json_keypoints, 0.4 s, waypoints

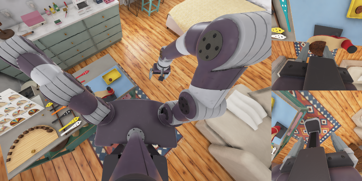R 318 -144 1221, 0 0 -100, 0 -100 0, 94. L 223 392 1051, 1 1 -100, 55 -84 0, 50. Base. Camera -4 3 1779, 36 1 -93, 2 -100 0
{"right": {"points": [318.4, -143.4, 1341.2, 318.2, -86.6, 1221.1, 318.2, -200.6, 1221.3]}, "left": {"points": [221.9, 390.5, 1170.6, 242.4, 362.3, 1050.5, 203.8, 421.1, 1050.8]}, "base": [0.0, 0.0, 0.000]}

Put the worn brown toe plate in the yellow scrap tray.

{"right": {"points": [319.8, -144.2, 1340.7, 319.5, -87.2, 1220.8, 319.5, -201.2, 1220.7]}, "left": {"points": [355.9, 340.7, 1173.2, 360.5, 310.6, 1053.2, 353.3, 370.7, 1053.2]}}
